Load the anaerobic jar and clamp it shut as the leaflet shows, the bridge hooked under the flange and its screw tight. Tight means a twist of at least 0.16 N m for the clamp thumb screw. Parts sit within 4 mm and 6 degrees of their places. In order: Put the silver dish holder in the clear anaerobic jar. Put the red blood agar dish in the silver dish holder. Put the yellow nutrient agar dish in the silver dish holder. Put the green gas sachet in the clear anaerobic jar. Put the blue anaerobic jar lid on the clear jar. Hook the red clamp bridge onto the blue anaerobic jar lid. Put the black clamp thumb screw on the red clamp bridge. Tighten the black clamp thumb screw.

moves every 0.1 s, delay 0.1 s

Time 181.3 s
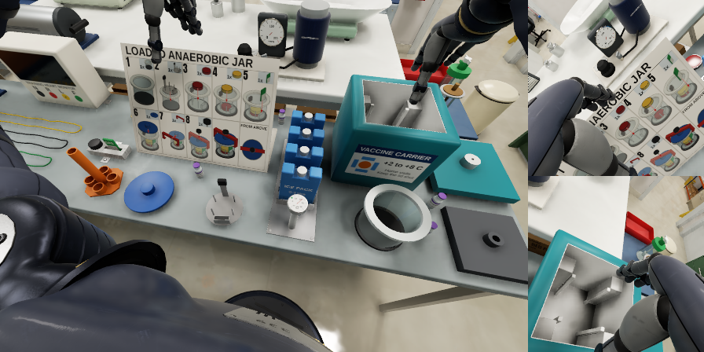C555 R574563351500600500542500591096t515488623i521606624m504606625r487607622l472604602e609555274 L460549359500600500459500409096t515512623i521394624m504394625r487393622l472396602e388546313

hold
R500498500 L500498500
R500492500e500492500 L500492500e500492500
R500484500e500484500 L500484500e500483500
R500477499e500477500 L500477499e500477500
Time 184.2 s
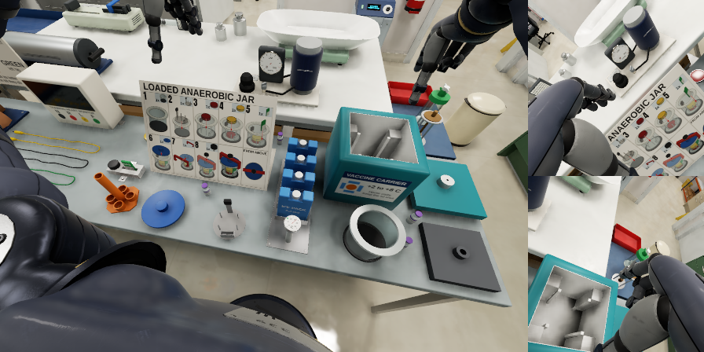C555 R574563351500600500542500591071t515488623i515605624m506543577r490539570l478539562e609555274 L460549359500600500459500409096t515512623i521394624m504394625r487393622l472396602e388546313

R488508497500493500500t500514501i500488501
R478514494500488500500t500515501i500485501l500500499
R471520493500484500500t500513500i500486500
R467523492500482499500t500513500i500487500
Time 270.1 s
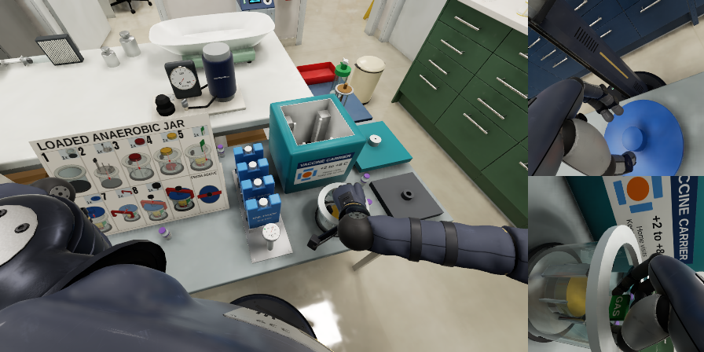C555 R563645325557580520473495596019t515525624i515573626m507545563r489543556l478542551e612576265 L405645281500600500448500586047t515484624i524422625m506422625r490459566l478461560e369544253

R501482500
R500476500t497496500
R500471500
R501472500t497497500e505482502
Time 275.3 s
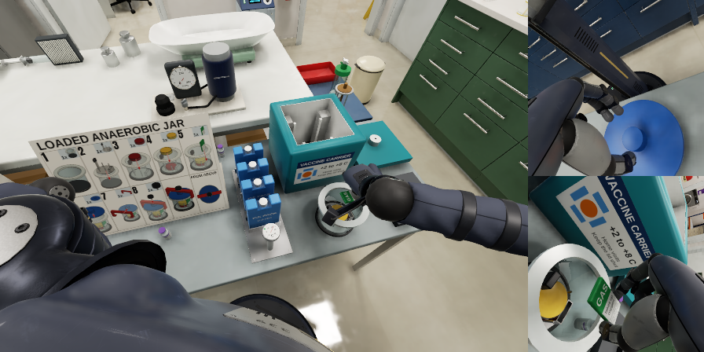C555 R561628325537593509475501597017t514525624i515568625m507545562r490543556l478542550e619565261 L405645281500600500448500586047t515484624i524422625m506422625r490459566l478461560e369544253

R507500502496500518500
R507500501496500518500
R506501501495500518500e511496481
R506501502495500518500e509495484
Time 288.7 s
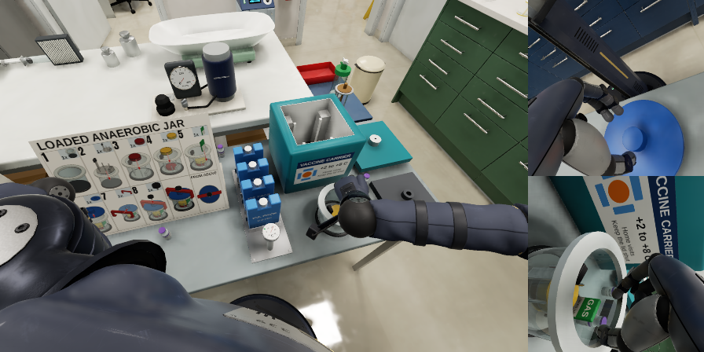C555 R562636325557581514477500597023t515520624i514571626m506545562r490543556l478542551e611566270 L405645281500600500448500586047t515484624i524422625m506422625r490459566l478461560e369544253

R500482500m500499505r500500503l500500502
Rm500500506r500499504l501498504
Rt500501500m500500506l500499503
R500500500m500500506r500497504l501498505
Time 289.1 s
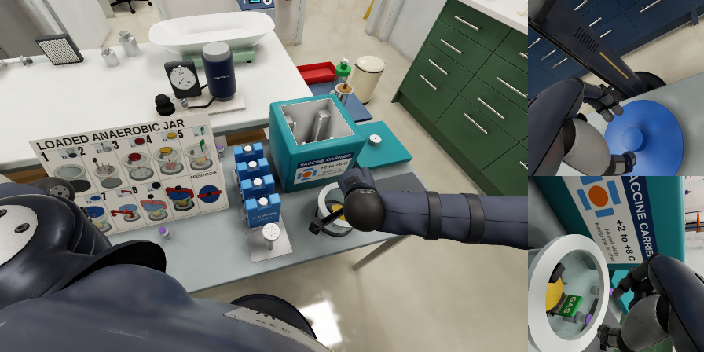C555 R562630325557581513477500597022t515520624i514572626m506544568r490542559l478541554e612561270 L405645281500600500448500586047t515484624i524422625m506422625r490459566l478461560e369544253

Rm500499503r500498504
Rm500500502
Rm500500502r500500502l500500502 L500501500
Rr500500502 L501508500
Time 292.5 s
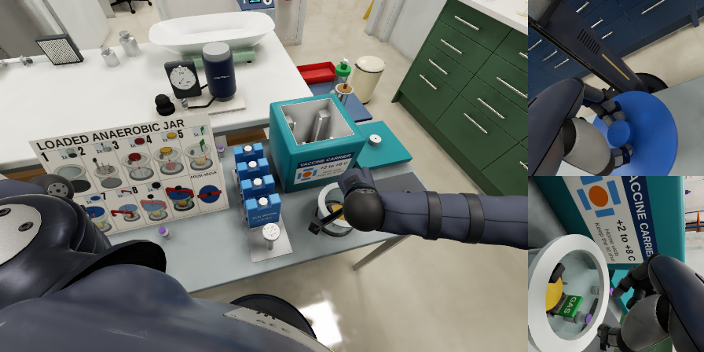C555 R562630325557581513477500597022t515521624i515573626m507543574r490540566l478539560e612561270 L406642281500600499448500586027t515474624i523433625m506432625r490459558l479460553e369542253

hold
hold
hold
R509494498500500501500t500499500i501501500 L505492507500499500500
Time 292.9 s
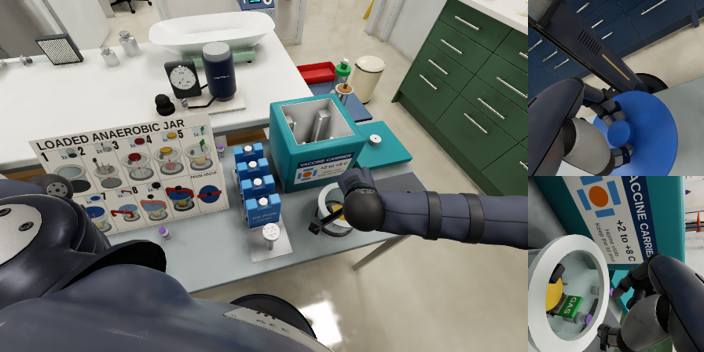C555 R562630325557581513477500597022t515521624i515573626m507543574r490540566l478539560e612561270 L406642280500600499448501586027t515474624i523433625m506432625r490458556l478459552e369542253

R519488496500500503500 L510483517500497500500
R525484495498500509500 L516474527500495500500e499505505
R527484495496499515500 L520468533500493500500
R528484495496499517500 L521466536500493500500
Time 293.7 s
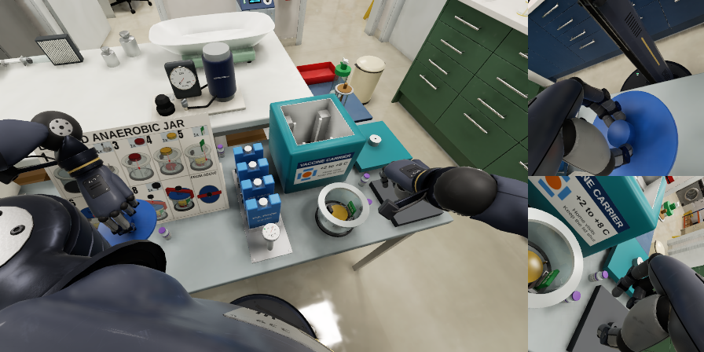C555 R580619321525597506476501597023t515520624i516573626m507543574r490540566l478539560e630552243 L419620305500600499435501576027t515474624i523433625m506432625r490458556l478459552e368545262

R529487496496500518500 L528466531501491500500
R529486495497500514500 L531466529500491500500
R526486495498500510500 L532467528500491500500
R516492497e502494487 L534469528500491500500
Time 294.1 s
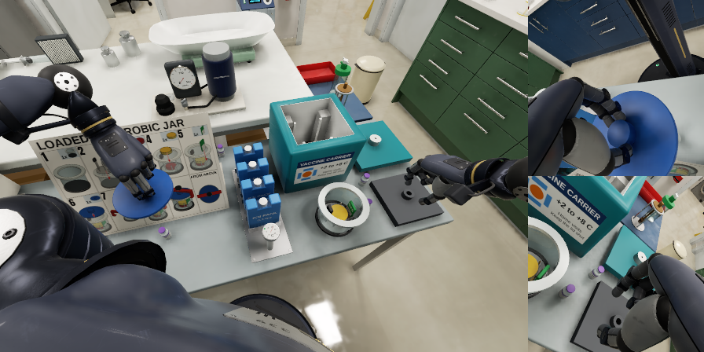C555 R591613319503600501475500597023t515520624i516573626m507543574r490540566l478539560e634547228 L432605318500600499426500567027t515474624i523433625m506432625r490458556l478459552e369548274

R506497499 L535470528500490499500
L537473528501490499500
L540476526501489500500
L544479522500487500500
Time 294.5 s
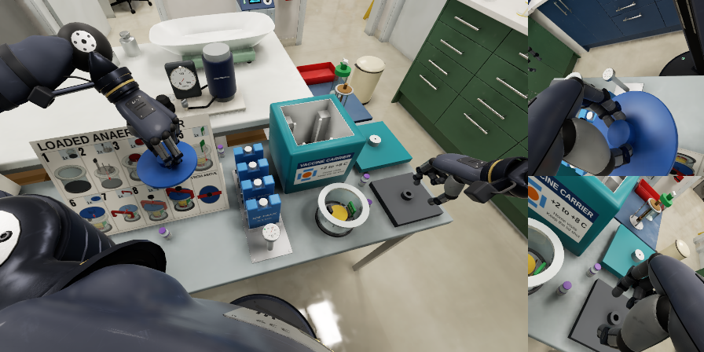C555 R594612318501600500475500597023t515520624i516573626m507543574r490540566l478539560e635547225 L447594330500600500417500556027t515474624i523433625m506432625r490458556l478459552e374549289

L548482517500485500500
L551487510501484499500
L552491504501483499500
L553494498501482500500
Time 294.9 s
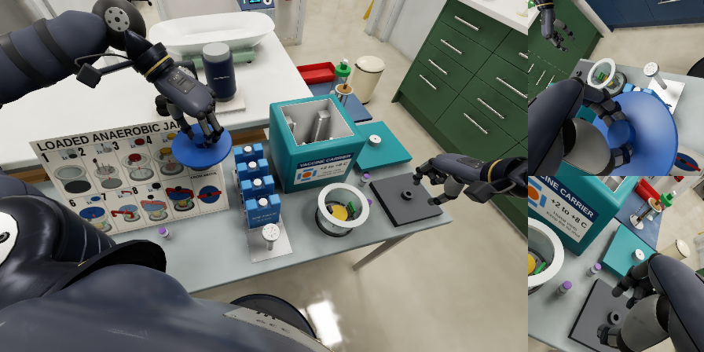C555 R594612318501600500475500597023t515520624i516573626m507543574r490540566l478539560e635547225 L468587336500600499407500536027t515474624i523433625m506432625r490458556l478459552e381549304

L553496495501482500500
Re499500500 L554497493501482499500e524494528
L554497492501482499500e528491529
L553498491501482499500
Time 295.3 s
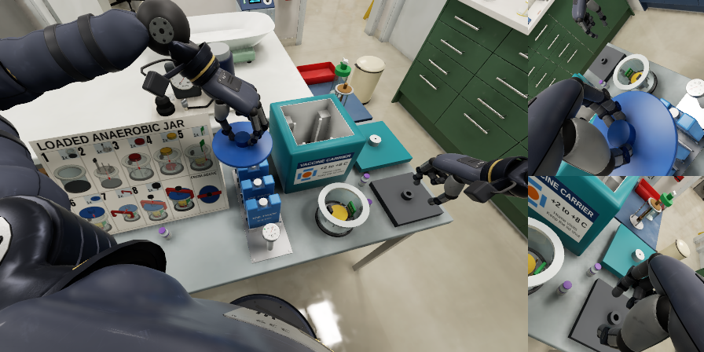C555 R594612318501600500475500597023t515520624i516573626m507543574r490540566l478539560e635546225 L491585334500600500401500510027t515474624i523433625m506432625r490458556l478459552e390548316

L553500490500482499500
L553504490500482500500
L552508489501482500500
L550514488501481500500t500485497r500499500l500499499
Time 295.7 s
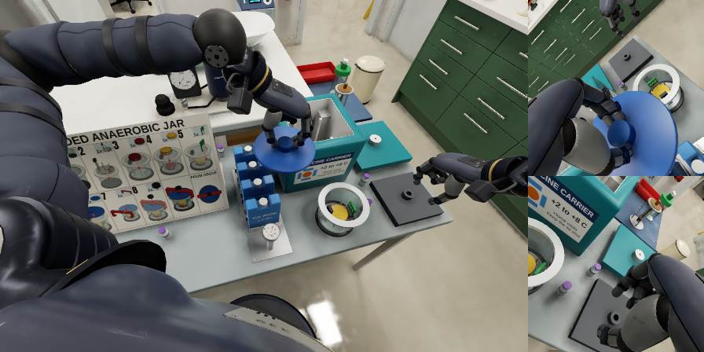C555 R594612318501600500475500597023t515520624i516573626m507543574r490540566l478539560e635546225 L513586331500600499401499484027t515474624i523433625m506432625r490458556l478459552e407545330

L548519487501481499500e557497522
L545526487501482499500
L542531488501483499500
L538536490501483500500
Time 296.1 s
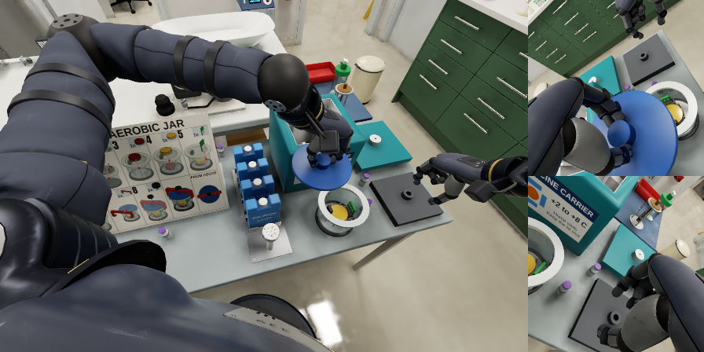C555 R594612318501600500475500597023t515520624i516573626m507543574r490540566l478539560e635546225 L534595325500600499409500458027t515475624i523433625m506433625r490457556l478458551e431544340

L535540493501484500500
L531543495501485500500
L527545497501486500500e540529497
L523543500501488500500e533526495
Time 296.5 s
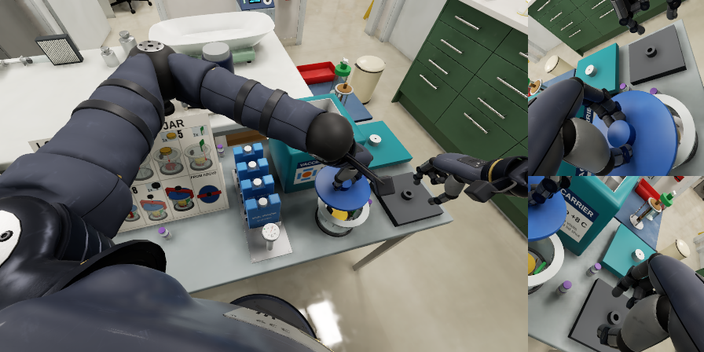C555 R594612318501600500475500597023t515520624i516573626m507543574r490540566l478539560e635546225 L548612322500600499421500438027t515475624i523433625m506433625r490457556l478458551e453554342

L518537502501490500500e525524494
L509523502e513515496
hold
hold
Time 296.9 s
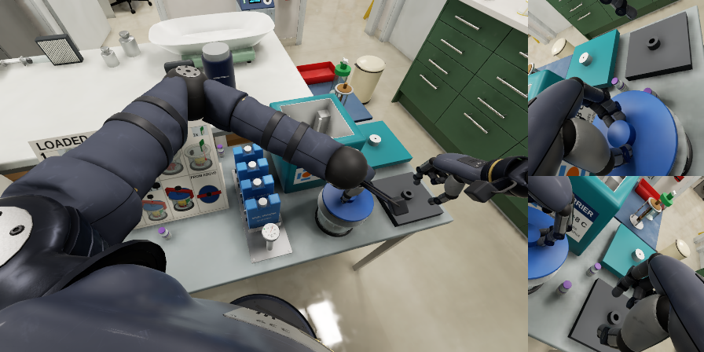C555 R594612318501600500475500597023t515520624i516573626m507543574r490540566l478539560e635546225 L555625323500600500429500430027t514475624i523433625m506433625r490457556l478458551e464564340

hold
hold
hold
hold
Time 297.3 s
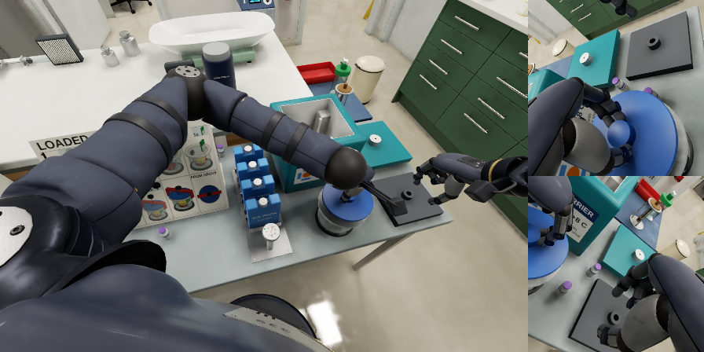C555 R594612318501600500475500597023t515520624i516573626m507543574r490540566l478539560e635546225 L555625323500600500429500430027t514475624i523433625m506433625r490457556l478458551e464564340

R500500499
hold
hold
hold
L500506499500499500500
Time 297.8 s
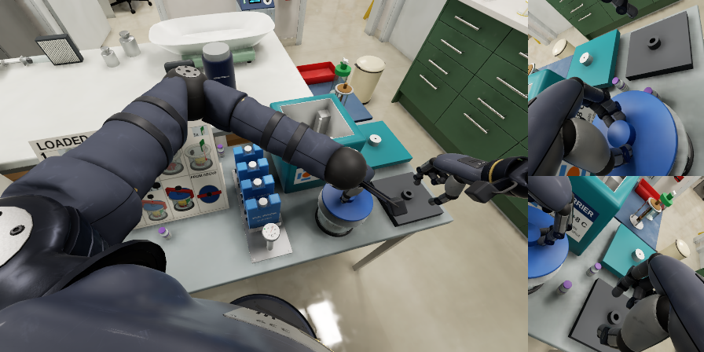C555 R594612318501600500475500597023t515520624i516573626m507543574r490540566l478539560e635546225 L555625323500600500429500430027t514475624i523433625m506433625r490457556l478458551e464564340

L499512499
L499513499
L499509500
L499507500
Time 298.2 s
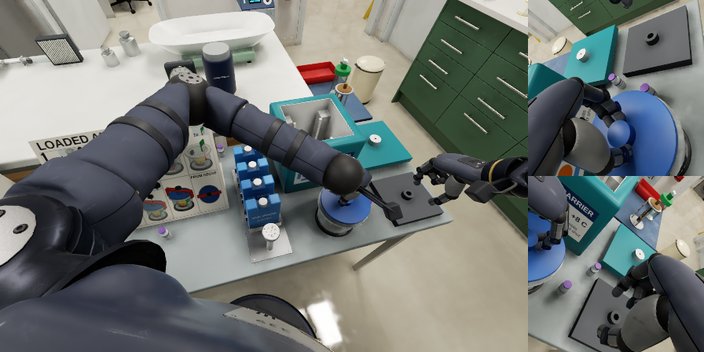C555 R594612318501600500475500597023t515520624i516573626m507543574r490540566l478539560e635546225 L555629323500600500429500429027t514475624i523433625m506433625r490457556l478458551e464566340

L500507500t501488497i500506499m500506498
Lt500496499i500502499m500502499
L500502499t500501500i500499500m500499500
Lt500502500i500497500m500498500
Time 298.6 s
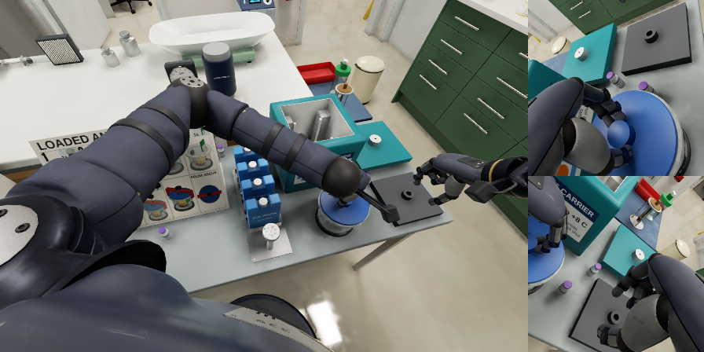C555 R594612318501600500475500597023t515520624i516573626m507543574r490540566l478539560e635546225 L555632323500600500429500429028t514475624i524433625m506432625r490457556l478458551e465568339

Lt500503500i500496500m500497500
Lt500504500i500496500m500496500
Lt501507500i500495500m500494500r500501502l501502503
Lt501507500i500496500r500502506l500501503
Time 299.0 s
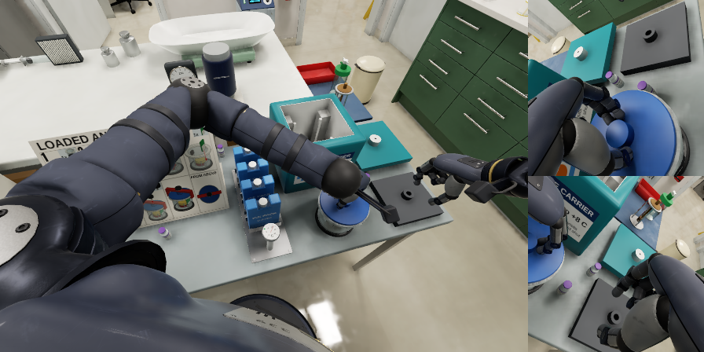C555 R594612318501600500475500597023t515520624i516573626m507543574r490540566l478539560e635546225 L555632323500600500429500429036t514479624i524428625m506428625r490457556l478458551e464568339

Lr500501504l501502506
Lt501503500l500501504
L499499500r500500502
L499495500l500500502
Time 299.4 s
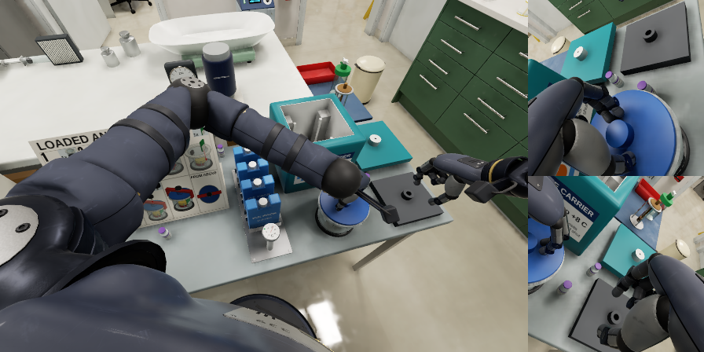C555 R594612318501600500475500597023t515520624i516573626m507543574r490540566l478539560e635546225 L555632323500600500429500429045t515484624i524425625m506424625r490459561l478461557e464568339

L500489500t500499500r500500502
L500483500t500498500r500500502l501500502
L500481500r500500502e499487503
L500486500r500500502e500490502
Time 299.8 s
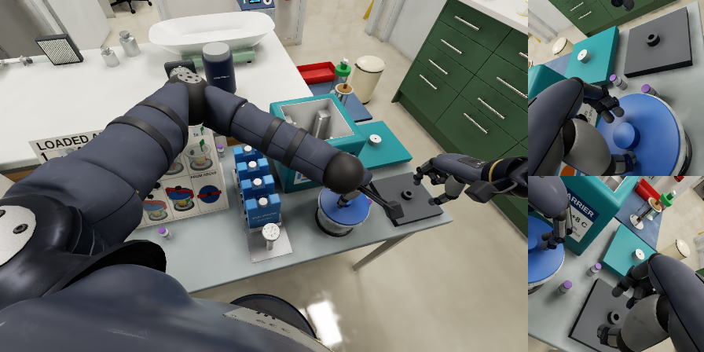C555 R594612318501600500475500597023t515520624i516573626m507543574r490540566l478539560e635546225 L554627323500600500429500429044t516484624i524425625m506424625r490459564l478461559e464566340

Lt499499500e500496501
Lr500501501
Lr500501501
hold
Le505485501
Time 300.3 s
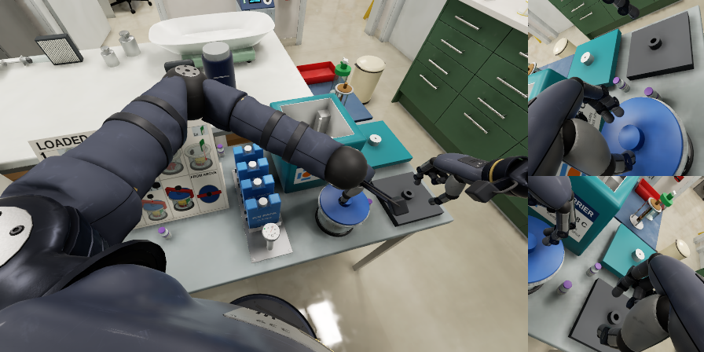C555 R594612318501600500475500597023t515520624i516573626m507543574r490540566l478539560e635546225 L554624323500600500429500429043t515483624i524425625m506424625r490460566l479461559e464563340

Le509469502
Le511464501
Re500500500 Le512463499
Le512463497
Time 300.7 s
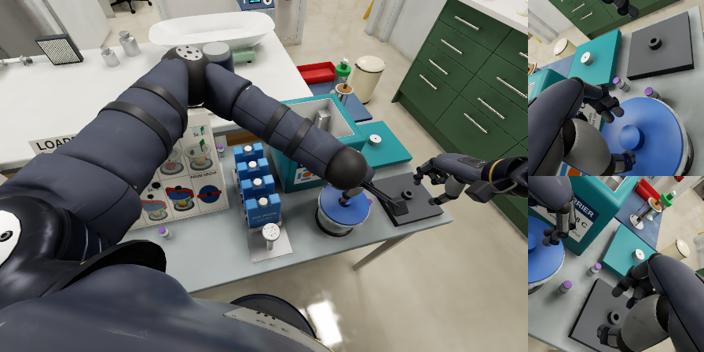C555 R594612318501600500475500597023t515520624i516573626m507543574r490540566l478539560e635546225 L555624323500600500429500429043t515483624i524425625m506424625r490460566l479461559e467554341

Le513463495
Le513473494
hold
hold
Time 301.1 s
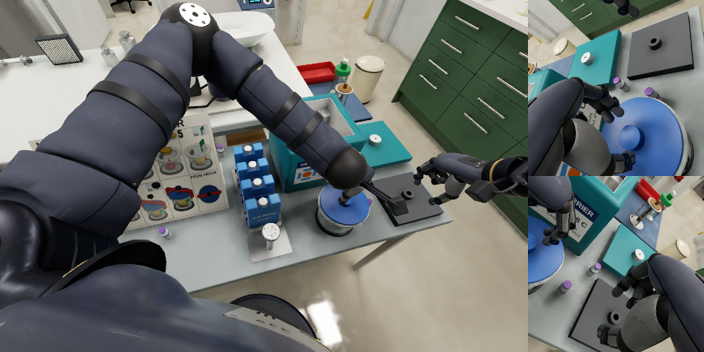C555 R594612318501600500475500597023t515520624i516573626m507543574r490540566l478539560e635546225 L554624323500600500429500429043t515483624i524425625m506424625r490460566l479461559e473539339

hold
L499498501t500499500
L494490505500504500500t500497500m500501500
L488479510500508499500t501492499i500503500m500503499r500500499l500500499e476479502
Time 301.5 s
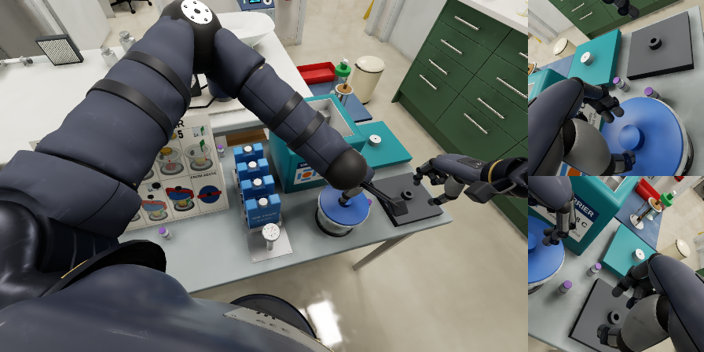C555 R594612318501600500475500597023t515520624i516573626m507543574r490540566l478539560e635546225 L554625323500600500429500429043t515482624i524425625m506424625r490460566l479461559e473539339

L481469517499513499500t500498500i500501500m500501500r500499500l500501500e463471501
L475463524499517500500t500493499i500504500m500504500r500500499l500500499
L471461528500519501500t499500500i500500501m500500501r500500501l500500501
L470464530500519501500t500503500
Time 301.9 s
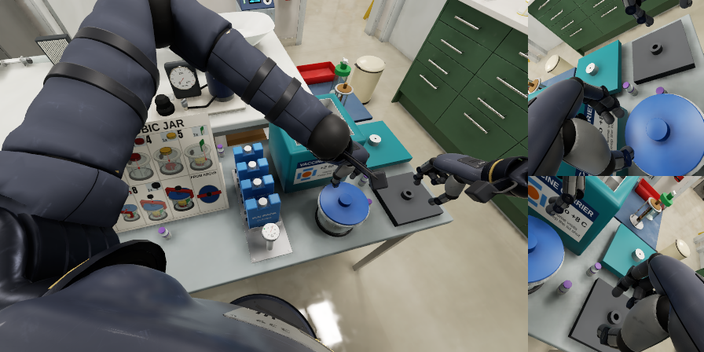C555 R594612318500600500475500597023t515520624i516573626m507543574r490540566l478539560e635546225 L547613330500600500418500443035t515477624i524427625m506426625r490459565l478461559e458528339

L470470530499518501500i500499500m500499500
L471476530499517501500t500503501
L470482531500517501500e458508496
L468487532500518501500e458526500
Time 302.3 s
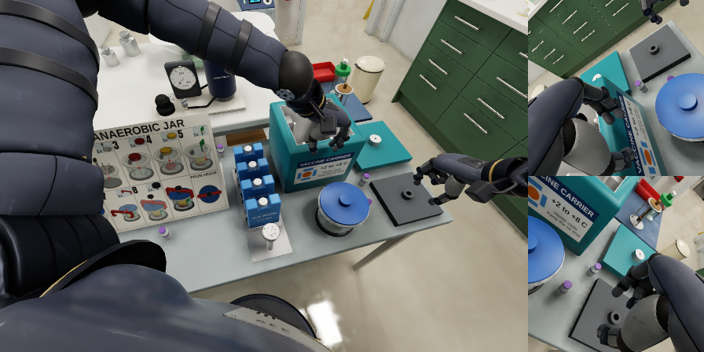C555 R594612318500600500475500597023t515520624i516573626m507543574r490540566l478539560e635546225 L534599343499600499406499467038t515480624i524427625m506427625r490460566l478461560e438518335

L464492533500519501500e462532500
L460496535500519502500e469529498
L458498534500520502500e475525497
L458499532500520502500e481521497
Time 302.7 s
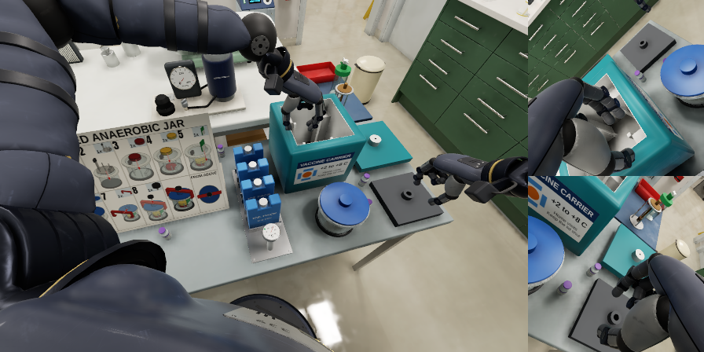C555 R594612318501600500475500597023t515520624i516573626m507543574r490540566l478539560e635546225 L519595357498600500400498492038t515480625i524427625m506427625r490460566l478461560e422530334

L456499530500520502500e486516497
L454499528500520502500e489513497
L452499526501520502500e492510498
L451499524501520502500e494507498
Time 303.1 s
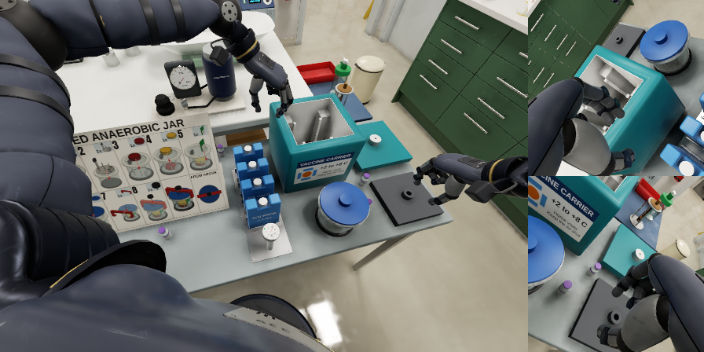C555 R594612318501600500475500597023t515520624i516573626m507543574r490540566l478539560e635546225 L502595368496600500402496518038t515480625i524427625m506427625r490460566l478461560e415537333

L449500522501519502500e495504498
L449499520501518502500
L448500518501518503500
L447501517501518503500
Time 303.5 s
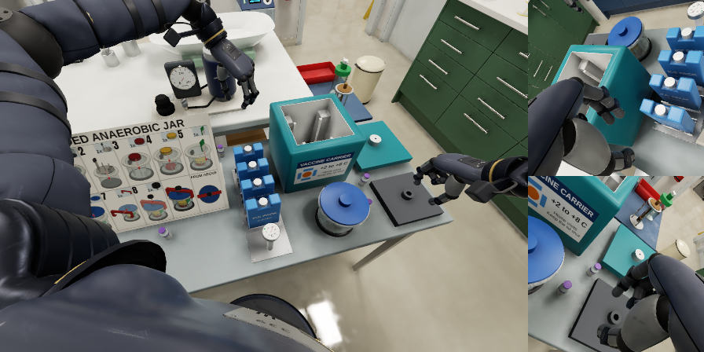C555 R594612318501600500475500597023t515520624i516573626m507543574r490540566l478539560e635546225 L478594379495600503412494547038t515480625i524427625m506427625r490460566l478461560e412540332

L447503515501518502500e500501500
L446507512501518502500e499501499
L447512509502518502500e498505500
L448519506502518503500e497507499
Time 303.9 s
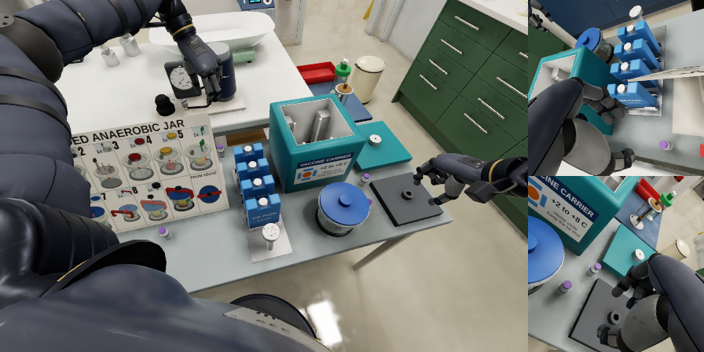C555 R594612318501600500475500597023t515520624i516573626m507543574r490540566l478539560e635546225 L458595385494600506425492566038t515480625i524427625m506427625r490460566l478461560e411542332

L451526503501518503500e498508499
L455533499501518502500
L461539494501517501500
L468543490501516501500
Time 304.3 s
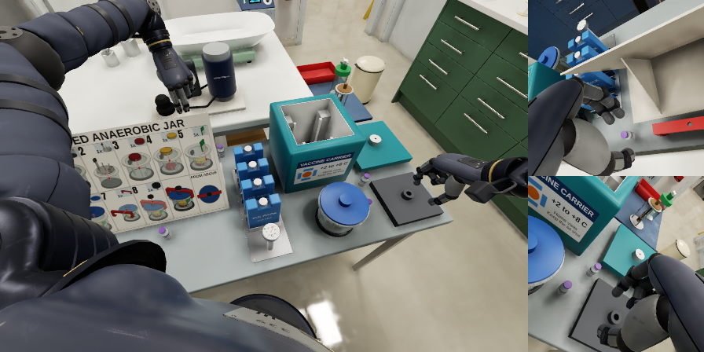C555 R594612318501600500475500597023t515520624i516573626m507543574r490540566l478539560e635546225 L437604387495599509445490583038t515480625i524427625m506427625r490460566l478461560e409546331

L476547487500515501500
L483549484500514501500
L489548483501512500500e493513496
L494544483501510500500e495509496
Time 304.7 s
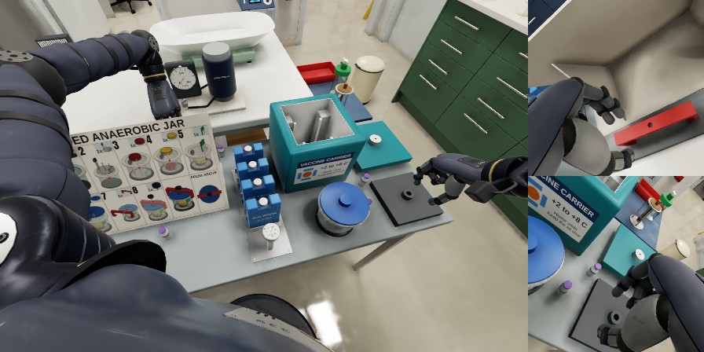C555 R594612318501600500475500597023t515520624i516573626m507543574r490540566l478539560e635546225 L424626382496599511468489594038t515480625i524427625m506427625r490460566l478461560e406553329

L497531487500507500500
L499514494
L500503499
hold
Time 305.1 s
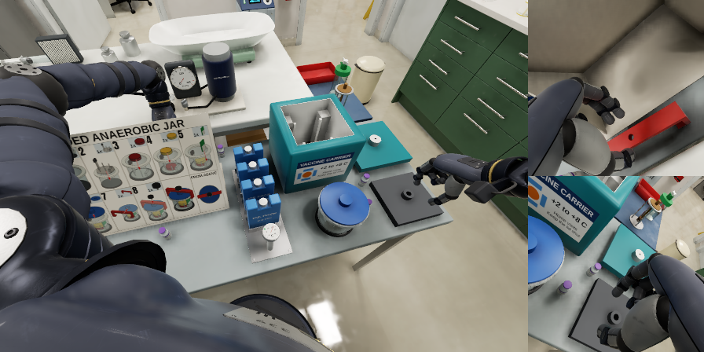C555 R594612318501600500475500597023t515520624i516573626m507543574r490540566l478539560e635546225 L422640376498599511478488597038t515480625i524427625m506427625r490460566l478461560e405556328

hold
L501507500500501500500
L502514500
L502517500
L500514500
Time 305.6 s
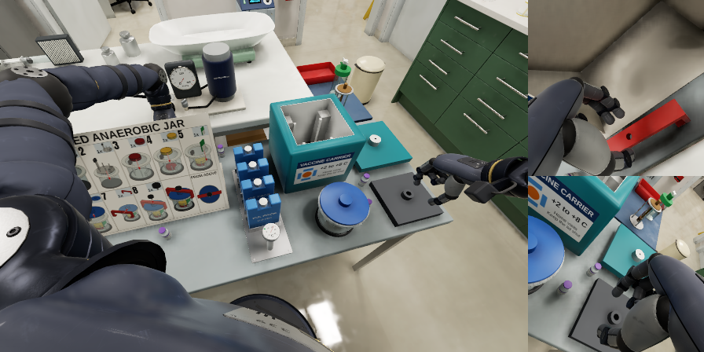C555 R594612318501600500475500597023t515520624i516573626m507543574r490540566l478539560e635546225 L422643376498599511479488597038t515480625i524427625m506427625r490460566l478461560e406558329

L500512499
L500510499
L500506499
L500502500
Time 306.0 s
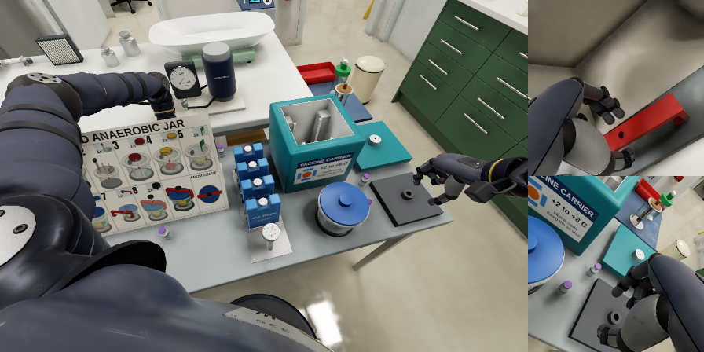C555 R594612318501600500475500597023t515520624i516573626m507543574r490540566l478539560e635546225 L422648376498599511479489597038t515480625i524427625m506427625r490460566l478461560e408561329

hold
L500500500t500494500i500505500m500505500
hold
Lt500494500i500505500m500505500
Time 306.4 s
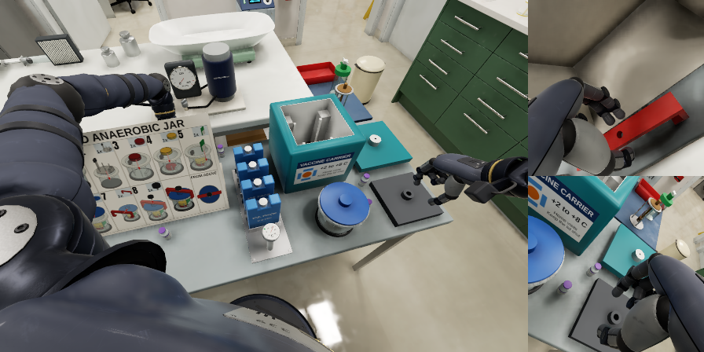C555 R594612318501600500475500597023t515520624i516573626m507543574r490540566l478539560e635546225 L422649376498599511479488597033t515477625i524430625m506429625r490460566l478461560e408561329

Lt500495500i500505500m500505500
Lt500495500i500505500m500505500
Lt500500499i500505500m500505500
Li500501500m500505500
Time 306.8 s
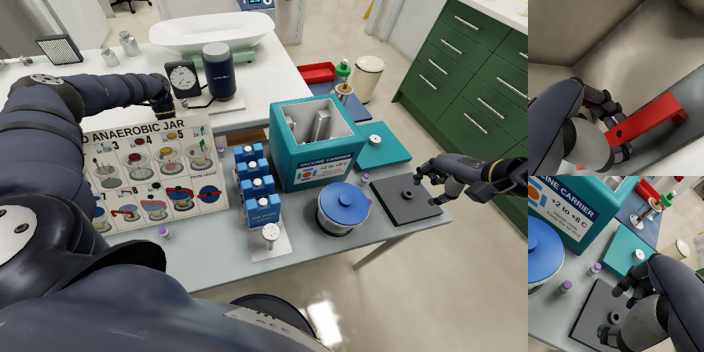C555 R594612318501600500475500597023t515520624i516573626m507543574r490540566l478539560e635546225 L422649376498599511479488597022t515472625i524435626m506435625r490460566l478461560e408561329

Lt501491498i500503499m500502499r500500499l501500499
Lt502482496i499505498m500504498r500500497l501500497
Lt502476493i499509497m500506496
L500497500t502480494m500508496r500500497l501500497
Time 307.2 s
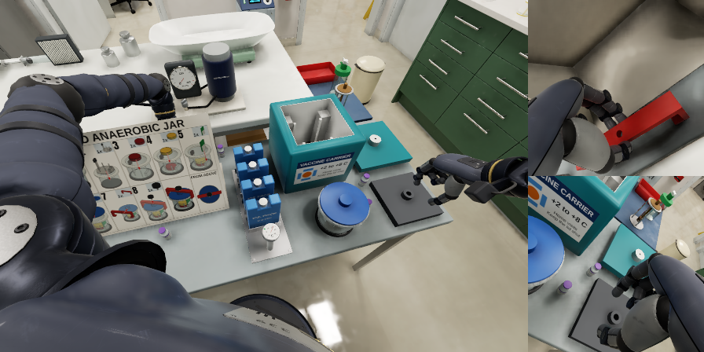C555 R594612318501600500475500597023t515520624i516573626m507543574r490540566l478539560e635546225 L422649376498599511479488597020t515470624i524436625m506436625r490460564l479461558e408561329

L500493500i498511497m499510496r500500497
L500487500r500500497l501500498
L500480500r500500497l500500498
L500475500
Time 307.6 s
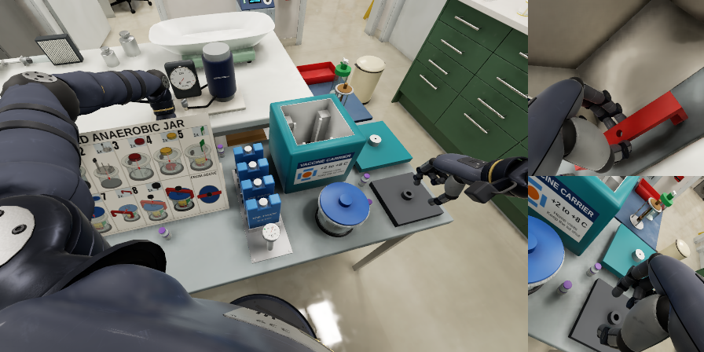C555 R594612318501600500475500597023t515520624i516573626m507543574r490540566l478539560e635546225 L422645376498599511479488597019t515470624i523436625m506436625r490460561l479461555e407560329

L500475500r500499497l500500498
L500481499500500501500
hold
L500498500m500509497r500499498l500499499
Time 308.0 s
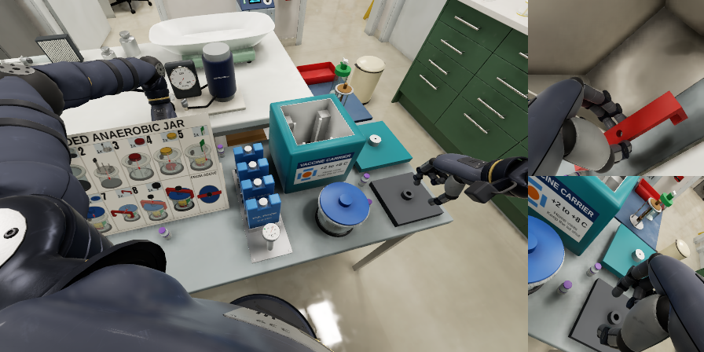C555 R594612318501600500475500597023t515520624i516573626m507543574r490540566l478539560e635546225 L422637376498599512479488597019t515470624i523436625m506436625r490459558l479461553e403556327

hold
hold
Lt501481494m500509496r499499499l500499499
L500497500
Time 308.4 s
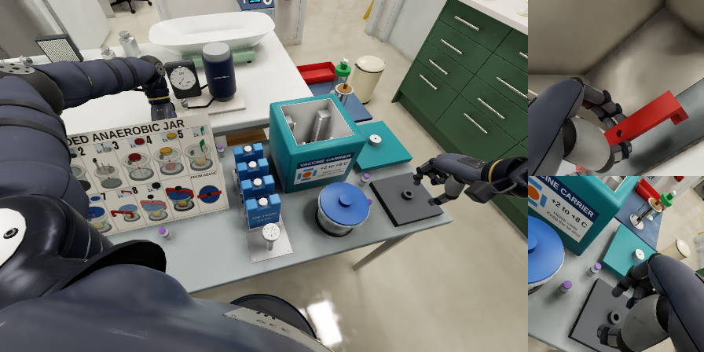C555 R594612318501600500475500597023t515520624i516573626m507543574r490540566l478539560e635546225 L422636376497599511479488597019t515470624i523436625m506436625r490458557l479460552e403556327

L499487501500498500500e498491499
L498474503500496500500
L500461506500494500500
L505452509500491500500
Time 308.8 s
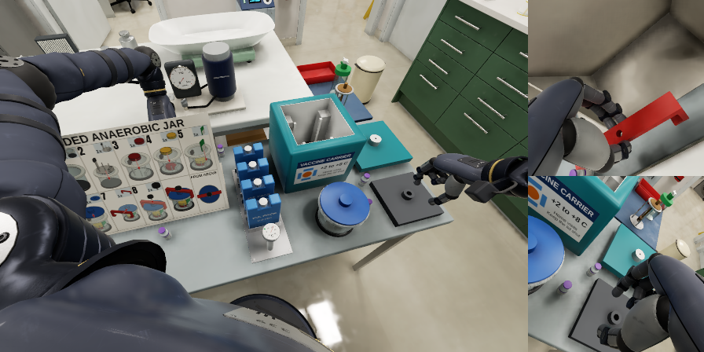C555 R594612318501600500475500597023t515520624i516573626m507543574r490540566l478539560e635546224 L422629377497599511475488596019t515470624i523436625m506436625r490458556l478459551e403553327

L514450513500489500500
L523454514500489500500
L533461515500489500500e517485510
L540466514500490500500
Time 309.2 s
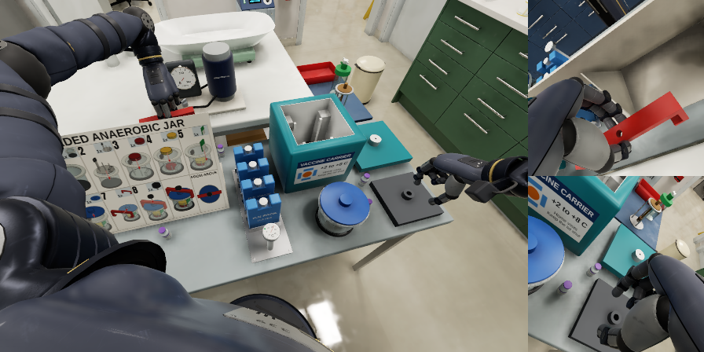C555 R594612318501600500475500597023t515520624i516573626m507543574r490540566l478539560e635546225 L429609383495599511461488591019t515470624i523436625m506436625r490458556l478459551e404547328

L545471512500492500500
L548476509500493500500
L550480506500495499500
L551482504500496499500e527492512
